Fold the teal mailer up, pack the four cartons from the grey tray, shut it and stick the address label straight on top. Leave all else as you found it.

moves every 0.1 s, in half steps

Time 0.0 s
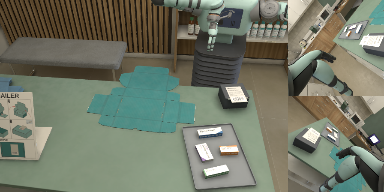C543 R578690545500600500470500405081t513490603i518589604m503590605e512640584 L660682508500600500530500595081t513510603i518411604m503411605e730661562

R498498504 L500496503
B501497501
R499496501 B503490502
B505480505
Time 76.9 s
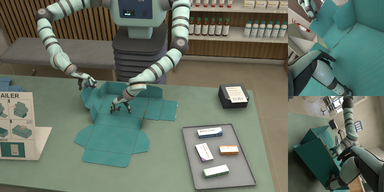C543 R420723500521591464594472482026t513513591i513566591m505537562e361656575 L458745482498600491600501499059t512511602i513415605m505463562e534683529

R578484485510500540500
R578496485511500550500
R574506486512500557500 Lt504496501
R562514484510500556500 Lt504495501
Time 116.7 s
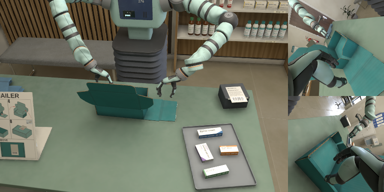C543 R438721503496596473599499483045t512510604i518568606m503568606e391620552 L516721486482594471598514486040t513487605i517435605m503434606e593656542

R600494455534510490500e642500448 L576554506501504507500e524540532
R591530460531508493500e604548453 L542534505501502504500
R563554474521506494500e552574465
R527562491510504496500e512578478
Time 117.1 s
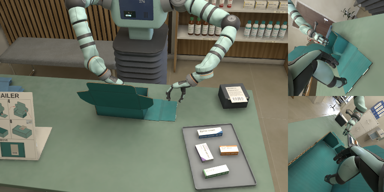C543 R458728495500600496597499477045t512510604i518568606m503568606e414626543 L527730486478594472597518485040t513487605i517435605m503434606e597662547

R503560503e486570488
R497536506
hold
hold
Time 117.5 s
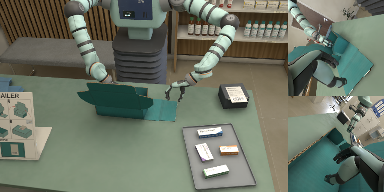C543 R458735495501600496597498476045t512510604i518568606m503568606e412635541 L526729487479594472597518485040t513487605i517435605m503434606e597662547

hold
hold
hold
R497498503
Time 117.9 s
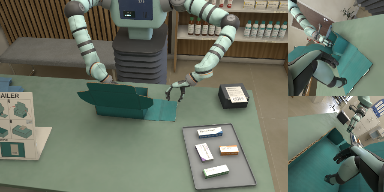C543 R458735495501600496597498476045t512510604i518568606m503568606e412635541 L526729487479594472597518485040t513487605i517435605m503434606e597662547

R496498501 L494494505
hold
L497496503
R500498503
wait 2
Lt500502500i500497500m500503498
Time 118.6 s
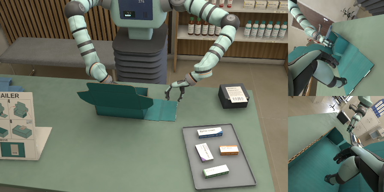C543 R458735495501600496597498476045t512510604i518568606m503568606e412636541 L526729487479594472597518485040t513487605i517435605m503434606e597661547

Lt500509501i499489501m500515491
Lt500517500i497482500m501527475
Lt500520499i496481499m502525467
Lt500516498i496487498m501513470
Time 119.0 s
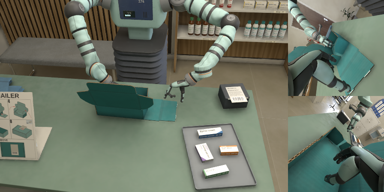C543 R458735495501600496597498476045t512510604i518568606m503568606e412636541 L526729487479594472597518485054t512505605i514415605m505462577e597661547

Li498493498m501504480
Lm500501491
Lm500501496
hold
Lm500500499
hold
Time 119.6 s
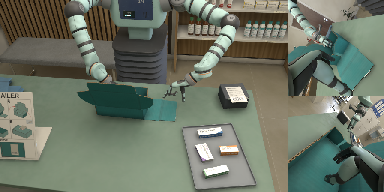C543 R458735495501600496597498476045t512510604i518568606m503568606e412636541 L526729487479594472597518485060t512510603i513412604m505463563e597661547

hold
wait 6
R493520501500502500500 L497502503t501492500i500506501
R490542501e487548498 L497510503t501488497i500511496
R490542501e490548498 L497512500t500485491i500512492
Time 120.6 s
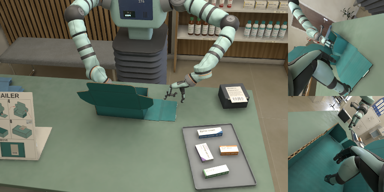C543 R457740495501600496597499475045t512510604i518568606m503568606e410641541 L526730487479594472597518485050t513504604i513419606m505463563e596662546

R493534501 L497512500t500487487i500509488
R497526503 L497512500t500489490i500508489
R498520504 L499512501t500498499i500501500
R498522504 L497514500500502500500t500491498i501510498m500500498e493520498
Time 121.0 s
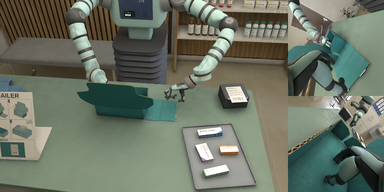C543 R457744495500600496597499475046t512509604i517568605m503568605e410645541 L525734487478594472597518484031t513490593i513430595m505463563e595665546

R497522503i501500500 L496514496t500498498i500503497m500500499e493526501
Rt501502501 L496514496t500500497i500501496
L497514497t500501499i500499498m500500501
Rt501503501i501501500 L496514498
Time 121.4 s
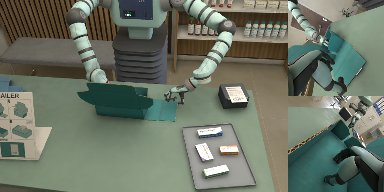C543 R457744495500600496597499475046t512509604i517567605m503568605e411645541 L525738486478594472597518484027t513488591i513433592m505463562e594669546

Rm501500500 L496512498t500499500
Ri501501500 L497512497
Rt501503500 L497510497
Rt501504500i501501500 L496504498
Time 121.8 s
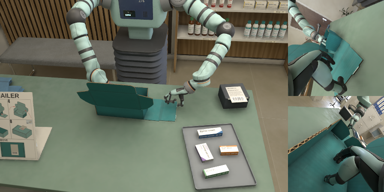C543 R457744495499600496597500475046t513509604i518568605m504568605e411645541 L525740486478594472597518484026t513487591i513434592m505463562e593672546

hold
hold
L499498499
Rm499500500 L499500499
Rt501504501 L500510497501500507500
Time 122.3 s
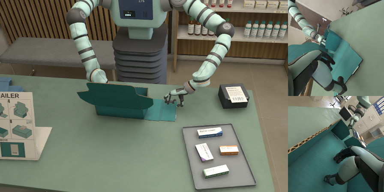C543 R456744495499600496597499475046t513510604i518568605m504569605e411645541 L525741486477593472597519484026t513487591i513434592m505463562e592672546

Rt501505501i500501501 L499522496502500514500e491548514
L500528497e488548514
Ri500500501 L499524499e488532508
Rt501505500 L496512498e493520504
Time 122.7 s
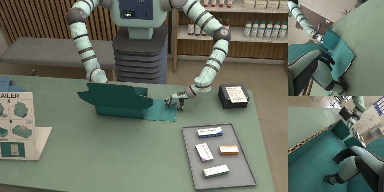C543 R456744495499600496597500475046t513510605i518568605m503569605e411645541 L525746485472592473596524484026t513487591i513434592m505463562e590681548

L493506501e496514504
R498524504500500497500 L490504501e496508501
Rt501505500 L487504501501500501500e496504498
L484504501
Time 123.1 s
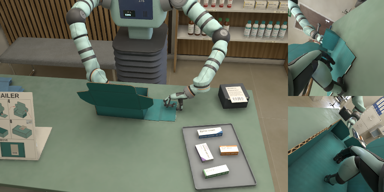C543 R456744495500600496597499475046t512510605i517568606m503569605e411645541 L523747486472592473596524484027t512488591i513434592m505463562e589682548

L484504501
Ri501501500
Rt502507500
Lt502497500
hold
R497522503t502507500 L489504500t503496499
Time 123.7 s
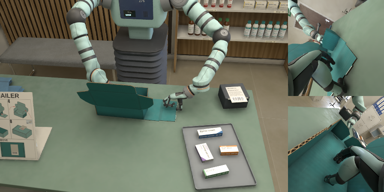C543 R457744495500600496597499475046t512509605i517568605m503569605e411645541 L523746486473592473596524484028t512489591i513434592m505463562e589682548

Ri502502500 L489496502501500507500t503495499
Rt502508500 L488484505502500514500
L487472504503502519500t503494498
R497522506 L486464505505502523500e499524517
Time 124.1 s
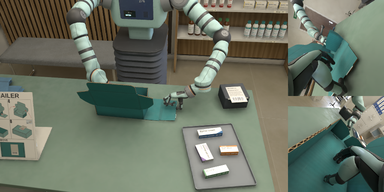C543 R457744494499600496597500475046t513509605i519568605m503568605e411645541 L523744486465590475594531484029t513490592i513434592m505463562e590683549

Rt501509500i500502501 L479460506503500524500t503493497e498532521
Rm501500500 L473458506505500523500t502493497e495530518
Ri500503501 L464460506505500520500t502493497e491526511
Rt501510499 L476468500502500514500t499501501e492522512
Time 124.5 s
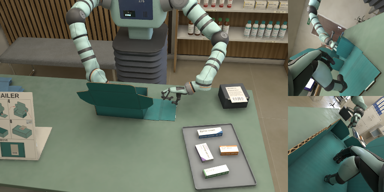C543 R456744495500600496597499475046t513510605i518569606m504568605e411645541 L517734487451584477587546485022t516483589i513434592m505463562e589689553

L510492493500500503500t498503502e492522512
Ri500501500 L539522489499500493500t498504502
L540542490498500483500
Rt502509500 L527548494497500479500
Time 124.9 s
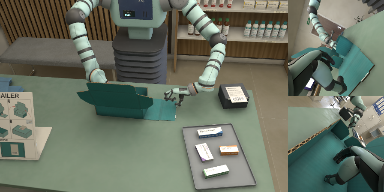C543 R456744495500600496597499475046t512510604i518568605m504568605e411645541 L522736486453585477588544485025t514486591i513434592m505463562e588691554

Ri500501500 L513532496496500484500
hold
hold
Rt502510500i499502501
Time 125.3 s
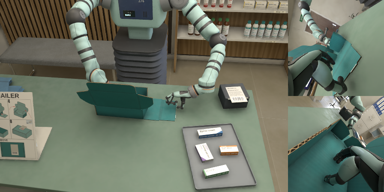C543 R456744495500600496597499475046t512510604i518568605m504568605e411645541 L525742486461589475592536484025t514487591i513434592m505463562e588691554

hold
hold
Rt502511500 L500500497
L500502494
